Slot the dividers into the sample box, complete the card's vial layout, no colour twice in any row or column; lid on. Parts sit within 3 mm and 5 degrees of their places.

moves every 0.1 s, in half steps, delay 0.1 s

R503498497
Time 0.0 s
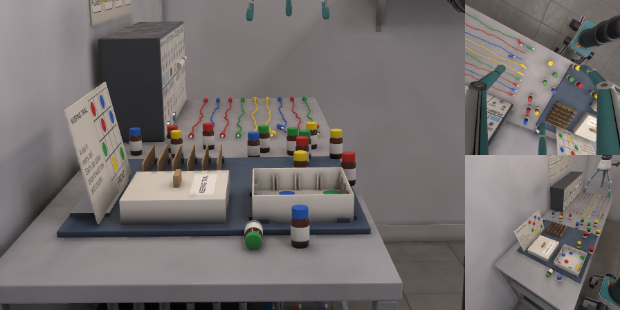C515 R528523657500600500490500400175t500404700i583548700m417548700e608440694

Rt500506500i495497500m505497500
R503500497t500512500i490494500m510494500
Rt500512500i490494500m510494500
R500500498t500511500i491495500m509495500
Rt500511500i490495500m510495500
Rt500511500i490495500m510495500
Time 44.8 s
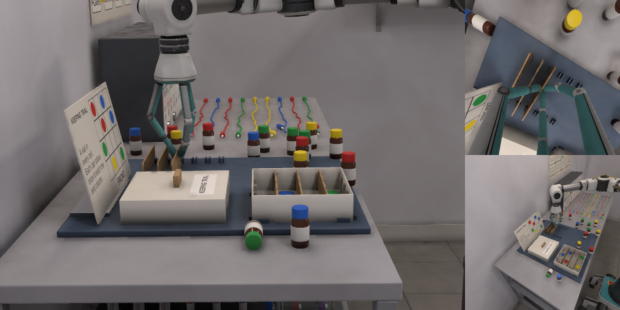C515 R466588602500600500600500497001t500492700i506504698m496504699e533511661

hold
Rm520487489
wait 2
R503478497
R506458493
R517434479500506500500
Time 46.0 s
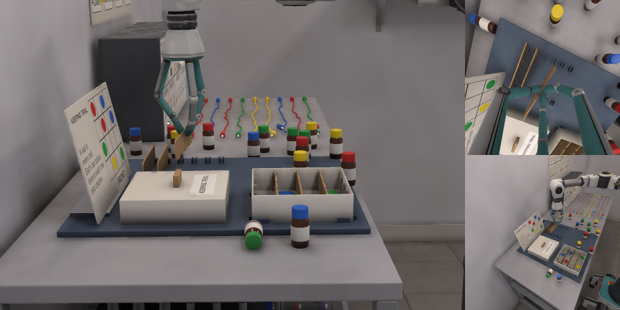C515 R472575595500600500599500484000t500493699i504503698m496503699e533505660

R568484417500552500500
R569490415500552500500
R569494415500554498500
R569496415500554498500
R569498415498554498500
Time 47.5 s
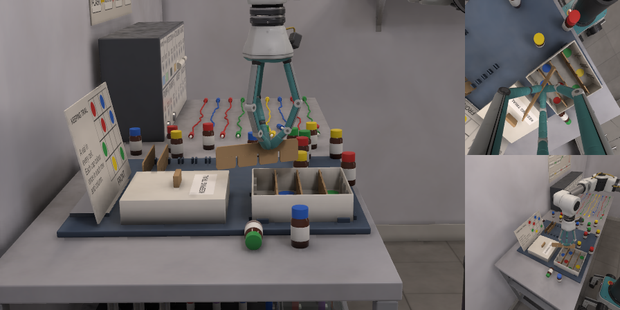C515 R512572547500600500532500405000t500493699i504503698m496503699e528501634

R568500417498552502500e501486433
R562500428498540500500e507448434
R550500442500526500500e523378436
R537500455500518500500
R526504467500512500500e540364443
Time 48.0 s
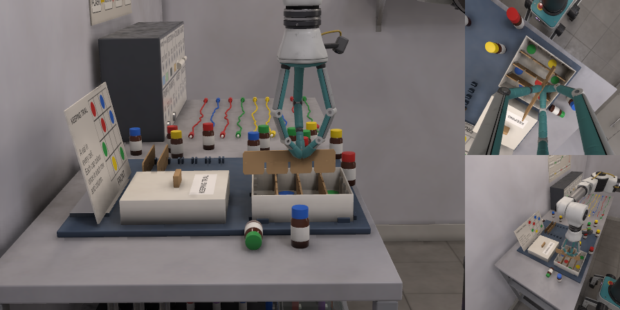C515 R524572531500600500502500400000t500493699i504503698m496503699e528493620

R518514477e533406456
R507514487
R506510493498502500500
hold
hold
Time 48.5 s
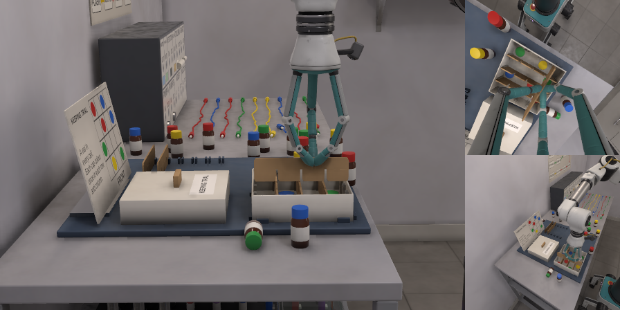C515 R528574527500600500497500400000t500493699i504503698m496503699e534475612

hold
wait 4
R500500500
hold
hold
hold
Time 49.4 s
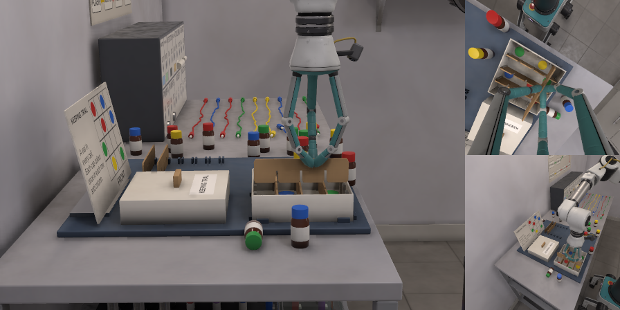C515 R527575527500600500497499400000t500493699i504503698m496503699e534475612

R502498498502500500500
R502500498
R502502498504500499500
R502508498
R502512498
R502516498502500500500
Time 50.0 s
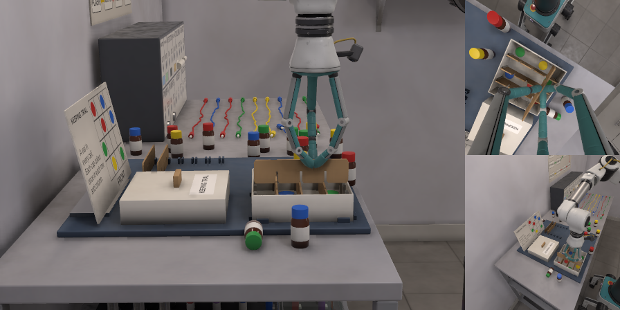C515 R528575527500600501497501400000t500493699i504503698m496503699e534475611

R500518498
R500522498
R502524498
R502518498
hold
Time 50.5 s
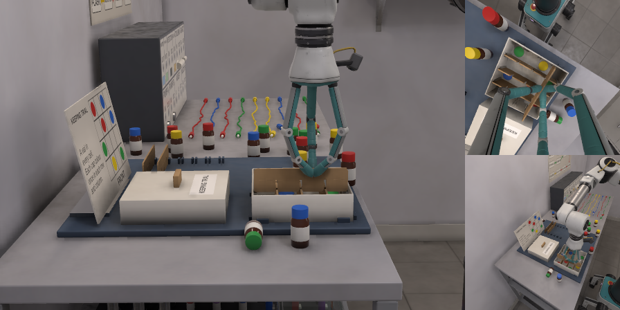C515 R527579527500600502496502400000t500493699i504503698m496503699e534477610

hold
hold
hold
R502508498
R502518498
R502528498
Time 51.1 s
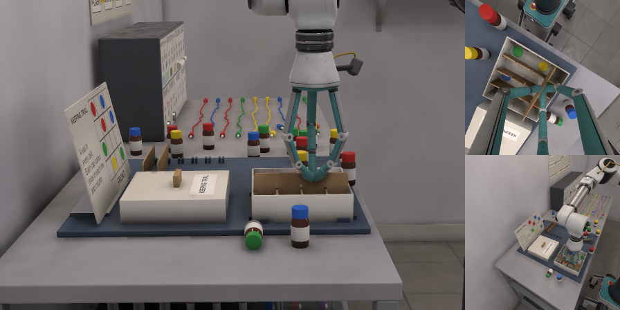C515 R528581527500600502497502400000t500493699i504503698m496503699e533478610

R500530498
R500528498
R500522498
R502514500
hold
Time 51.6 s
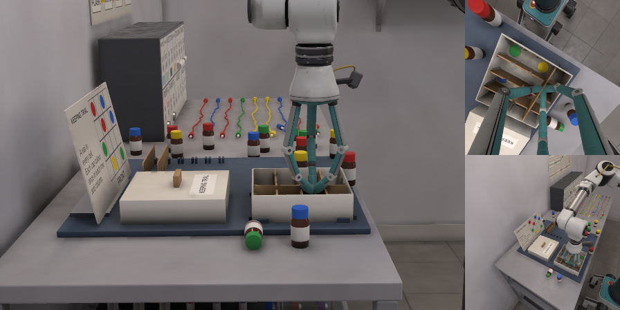C515 R527586527500600502497502400000t500493699i504503698m496503699e533481608

R502502500
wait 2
Rt500509496i490493495m510493495
R502498498t500499500i500500501m500500501
R502496498i501500500m499500500
R502494498t500499500i501501500m499501500
R502490498t500499500i502501499m498501499
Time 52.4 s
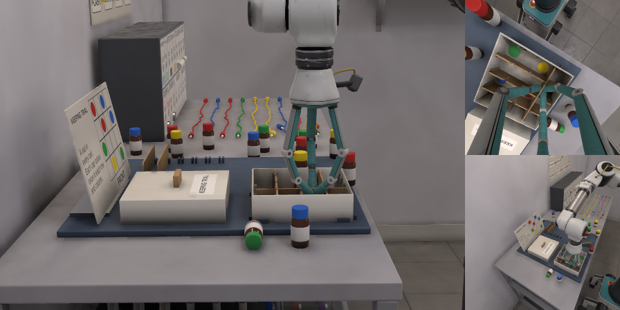C515 R528587527500600502497502400003t500491699i506505699m495505700e532482608

R502484498t500498500
R500478500t500493500i506503500m493503500
R500476500t500494500i506502501
R502480500i505502501m494502500
R502488498i503501501
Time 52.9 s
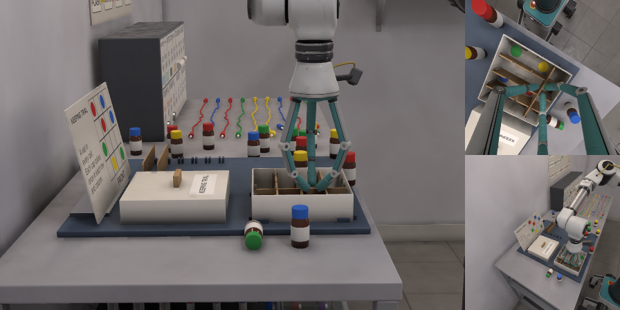C515 R527584527500600502497502400016t500484699i512507699m488508699e533480609

Rm499500500
hold
hold
R497488505
R489478514500498500500
R470476534500488500500
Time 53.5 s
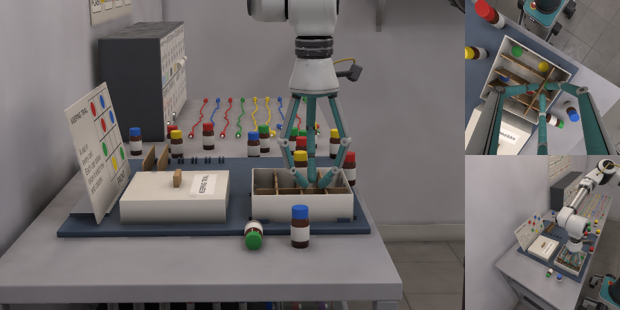C515 R527583527500600502497502400019t500484699i513508700m486508699e533479609

R453482553500476500500
R439490568500464500500
R433494577500456498500
R431496579500452500500
R431498579500450500500
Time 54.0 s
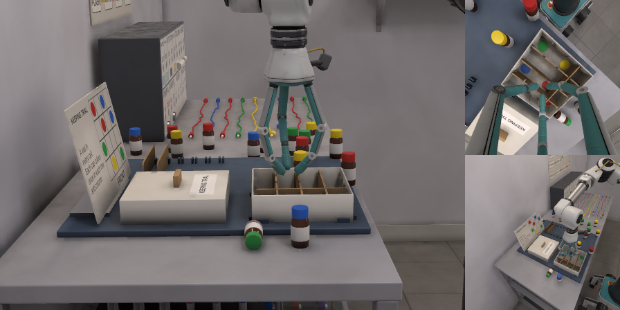C515 R517580539500600501516501401019t500484699i513508700m486508699e532479620

R433498577500448500500
R433498577500448500500
R431498577500448500500
R431500577500448500500
R431500577502448500500
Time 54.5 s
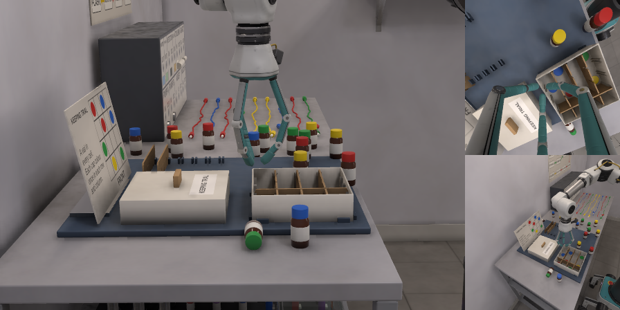C515 R503580554500600501549500413019t500484699i513508700m486508699e531483634

R431498577502448500500
R432498575502448500500
R434498575500450500500
R433498577500450500500
R431498577500448500500
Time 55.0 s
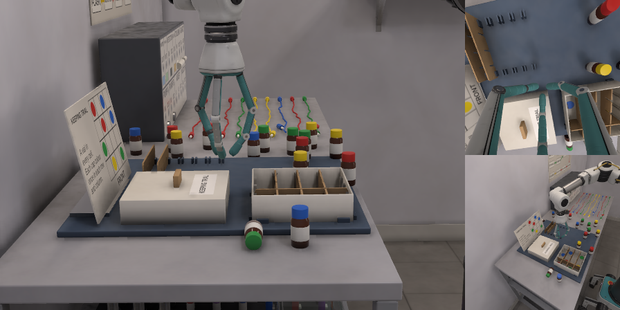C515 R489580569500600501576500435019t500484699i513508700m486508699e531487644

R431498577500448500500
R431498577500448500500
R431498577500448500500
R433498577500448502500
R433498577500448500500
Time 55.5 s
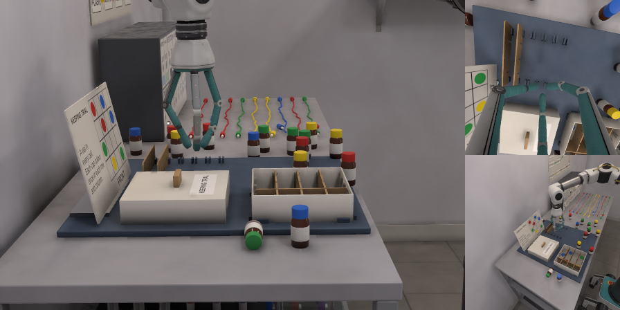C515 R475580585500600500594500465019t500484699i513508700m486508699e532491652

R434498575500450500500
R437498570500458500500
R445498561502468502500
R460502548502480502500
R472504533
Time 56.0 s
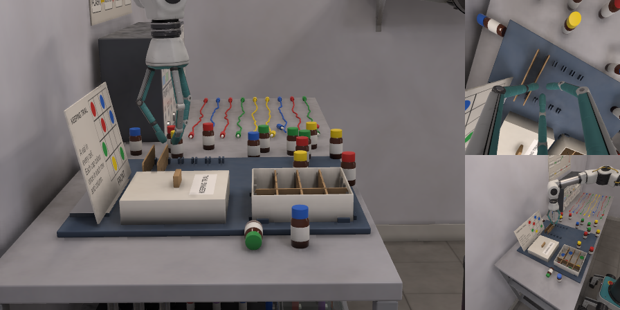C515 R462580599501600500600499494019t500484699i513508700m486508699e532495654

hold
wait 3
R502498498500500500500
hold
R500502498
R500510498
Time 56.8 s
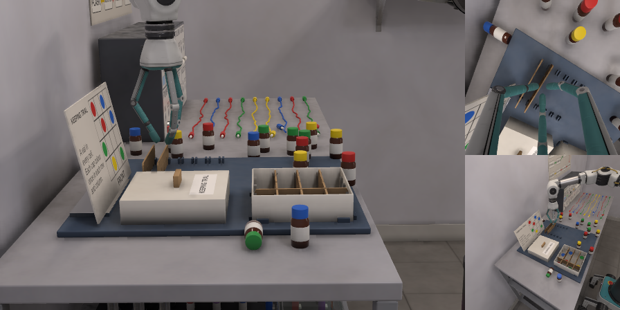C515 R460581602500600500600500497019t500484699i513508700m486508699e532496654

R500520498
R500530498
R500534498
R502530498
R502522498
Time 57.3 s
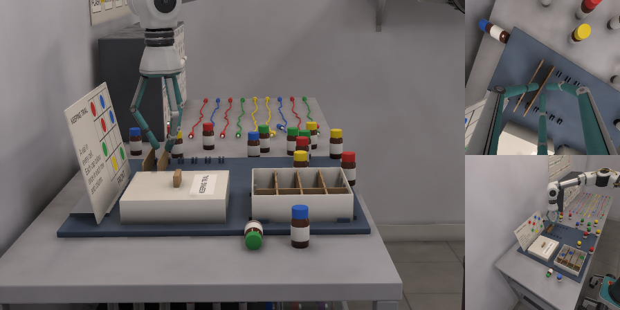C515 R459585602500600500600500497019t500484699i513508700m486508699e531499654

hold
hold
hold
hold
hold
hold
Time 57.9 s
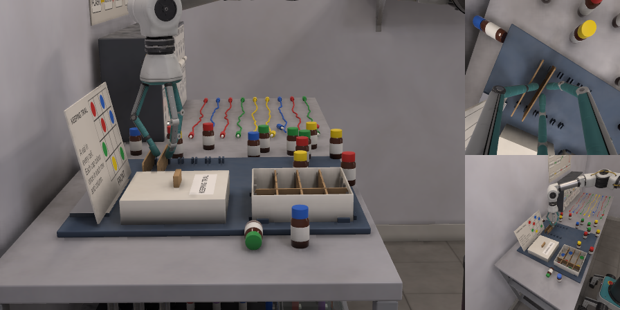C515 R459588602500600500600500497019t500484699i513508700m486508699e531500654

hold
R503496497
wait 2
Rt500505500i495497500m504498500
hold
Ri495497500m504498500
Rt500505500i495497500m504498500
Ri495497500m504498500
Rt500505500i495497500m504498500
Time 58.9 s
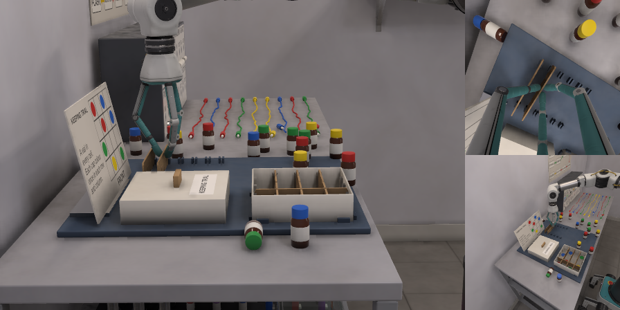C515 R459588602500600500600500497007t500489699i508505700m491505699e531500654

Rt500499500i500499499m504497500
Rm504497500
Rt500502499i497497498m501499499
Rt500510497i488493496m508495496
Rt500517494i480489492m516490492
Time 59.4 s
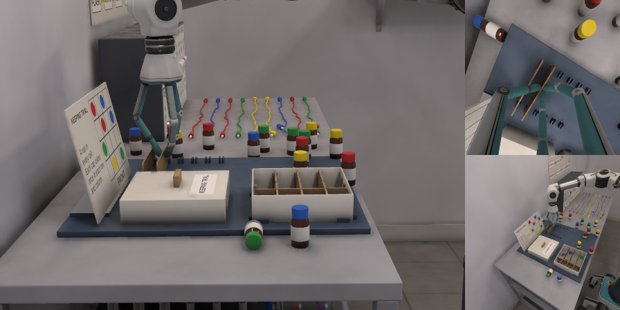C515 R459588602500600500600500497003t500489700i506504699m495503700e531500654

Rt500520492i476486488m522487489
hold
hold
R503478497
R505458495
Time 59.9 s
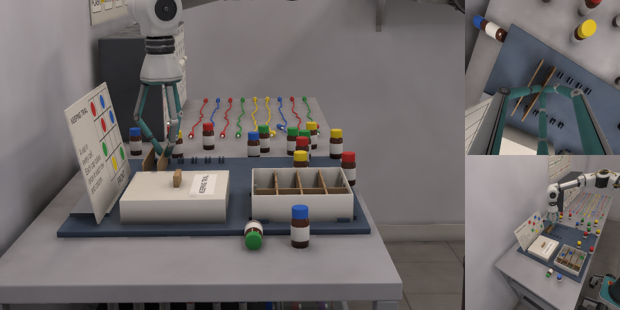C515 R459588602500600500600500497000t500493699i503503699m495503699e531500654

R519434482500506500500
R534422467500514500500e507454504
R552428452500528500500e506450501
R563442441500540500500
R571460434500548500500
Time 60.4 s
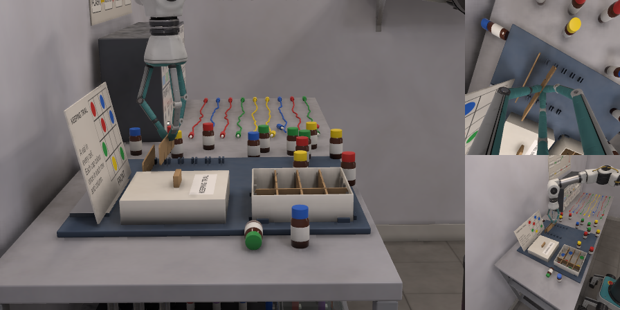C515 R463577598500600500600500491000t500493699i503503699m495503699e532493655

R574472429500552500500
R576484427500552500500
R576490427498554500500
R576494427498554500500
R576496427498554500500
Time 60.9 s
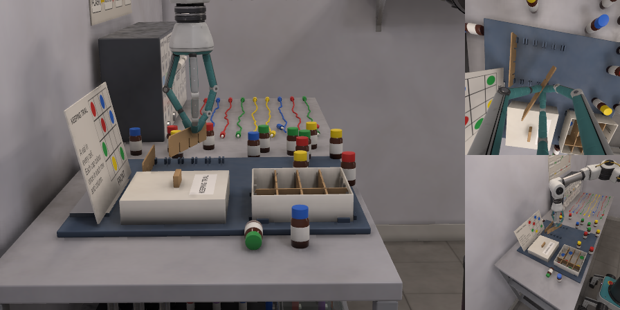C515 R477572585499600500591501458000t500493699i503503699m495503699e533487654

R577498425500554500500
R579498426500554498500
R579498426500554498500
R578498428498552500500
R576498427498552500500
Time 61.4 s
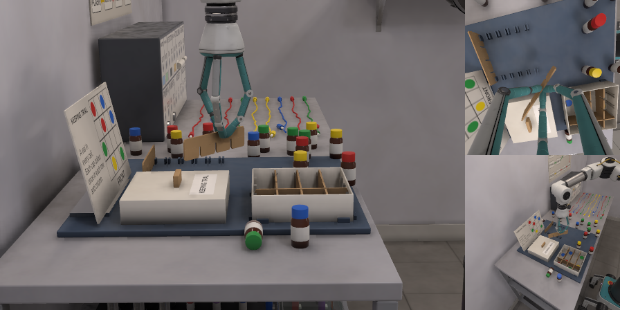C515 R492572571499600500569500428000t500493699i503503699m495503699e533482649

R576498427498552500500e501470453
R576498427500554500500e500472447
R576498427500554500500
R578500428500554500500
R576498427498554500500
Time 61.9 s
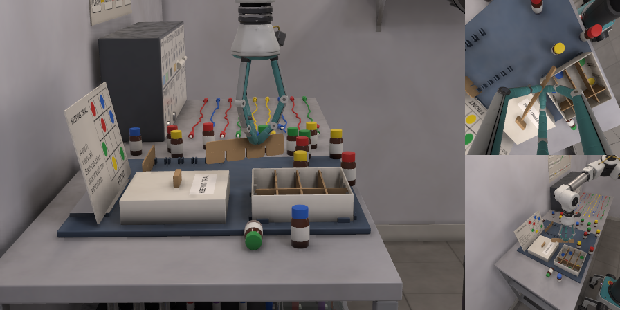C515 R507572557499600500540500408000t500493699i503503699m495503699e533477639

R579498426498554500500
R577498425498552500500
R573500431500542500500
R564502437500532500500
R550508454500520500500
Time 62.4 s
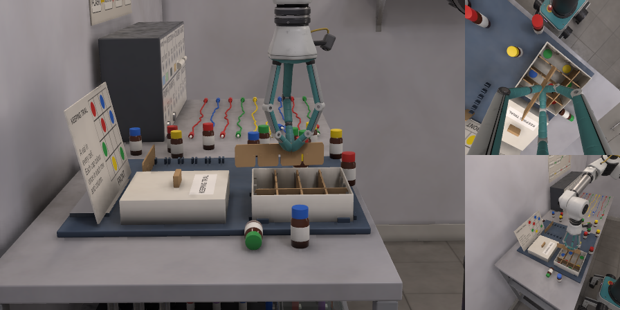C515 R521572543499600500506500400000t500493699i503503699m495503699e534472627

R531516472
R515514487
hold
R503502497
hold
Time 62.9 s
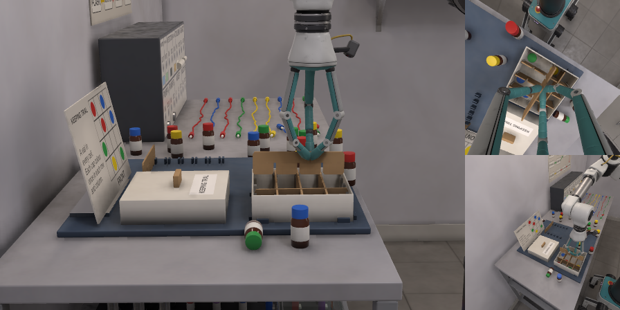C515 R527574537499600500497500400000t500493699i503503699m495503699e534472621

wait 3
R502500498500498500500
R502502498498496498500
R502508498
R502512498
R502516498
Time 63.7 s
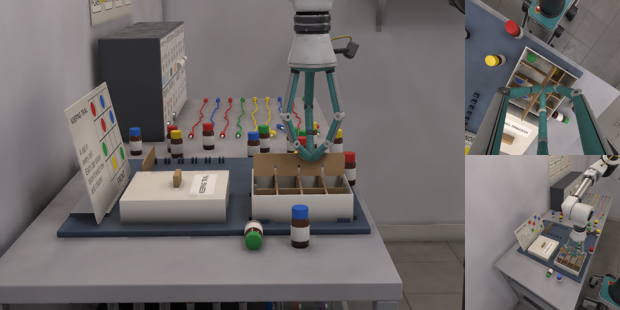C515 R528575537500600499498499400000t500493699i503503699m495503699e534473622

R502520498
R502524498
R502526498
R502520498
hold
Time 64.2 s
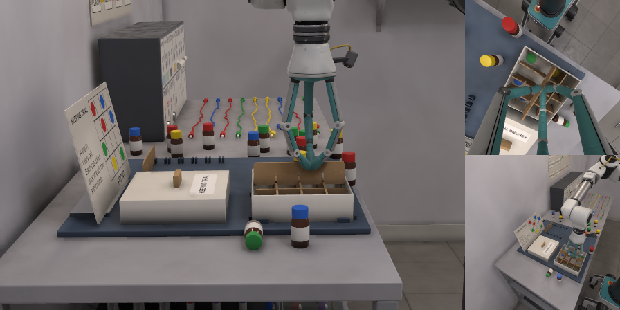C515 R528579537500600499499499400000t500493699i503503699m495503699e533475621

hold
hold
hold
R500508498
R500516498
R500526498
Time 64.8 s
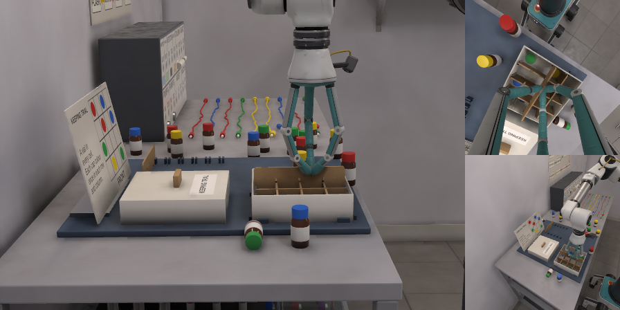C515 R528581537500600499499499400000t500493699i503503699m495503699e533476621

R502530498
R502528498
R500524498
hold
R502506498
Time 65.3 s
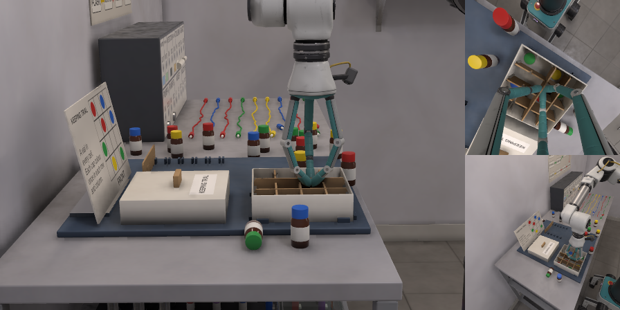C515 R528586537500600499499499400000t500493699i503503699m496503699e532479620

hold
hold
hold
Rt500513495i483489492m516490492
R502496498t500504499i494496498m505497498
Rt500499500i501500500m499500500
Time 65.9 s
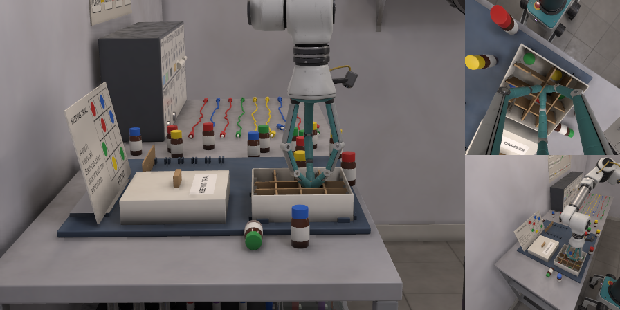C515 R528587537500600499499499400000t500493699i503504699m495503699e532479620

R500494498t500499500i501501500m499501500
R500490498t500499500i502501500m499501500
R500484498t500498500m498501500
R502478498t500494500i506503500m495502500
R503476497t500493500i508503500m494503500
